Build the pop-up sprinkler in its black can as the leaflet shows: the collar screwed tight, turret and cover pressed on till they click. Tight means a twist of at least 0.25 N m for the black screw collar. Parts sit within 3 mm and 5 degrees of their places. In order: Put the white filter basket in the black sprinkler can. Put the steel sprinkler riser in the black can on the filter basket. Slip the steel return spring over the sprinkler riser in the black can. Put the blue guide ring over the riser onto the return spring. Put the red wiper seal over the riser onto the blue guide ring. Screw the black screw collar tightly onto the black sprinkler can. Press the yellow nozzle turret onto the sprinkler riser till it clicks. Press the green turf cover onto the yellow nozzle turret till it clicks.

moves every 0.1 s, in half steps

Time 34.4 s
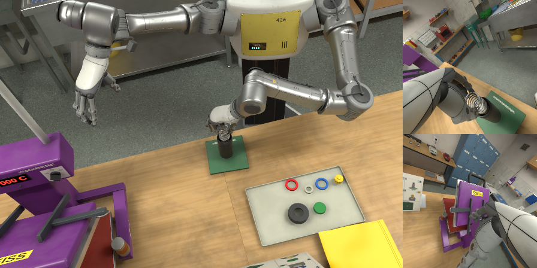C556 R407703412500600500447500415103t509490633i525612635m507613635r489613631e399706498 L483781439500600500598500479033t514474634i526424635m507426635r489454560e589759444

L502518503t500488497
L504528502t500488498
L502540503t500488498
L502544503t500488498
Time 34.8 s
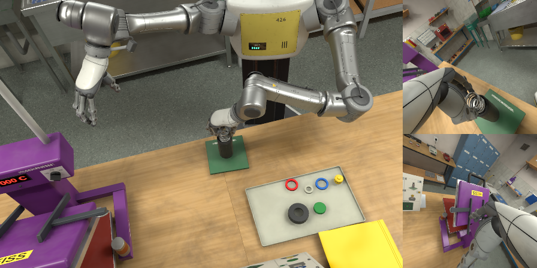C556 R407703412500600500447500415103t509490633i525612635m507613635r489613631e399706498 L483786439500600500598500479033t514474634i526424635m507426635r489454560e590763445

L502528503t500487497m500505499
Lt500487497
Lt500487497
Lt500488497m500506498
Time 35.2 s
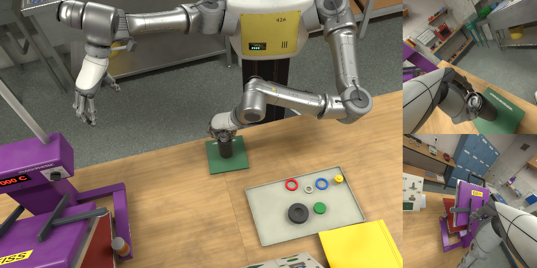C556 R407703412500600500447500415103t509490633i525612635m507613635r489613631e399706498 L483791439500600500598500479033t515474634i526424635m507426636r489454560e590765446

Lt500491498i500505499m500505498
L503498501t500497500i500502500m500502500
Lt500500501i500499500m500499500
Lt500501500
